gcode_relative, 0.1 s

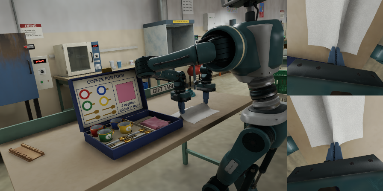R 350 -140 47, 0 7 -100, 100 -3 0, 2. L 359 95 47, -1 -6 -100, -100 2 1, 2. Base. Camera -381 1001 449, 74 -63 -24, -66 -74 -10

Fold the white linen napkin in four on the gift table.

T1 G91 G1 X-3.2 Y0.3 Z8.7 A0.2 B1.1 C0.0 S0.0
T2 G91 G1 X-3.7 Y-0.7 Z9.8 A0.0 B0.5 C0.0 S0.0
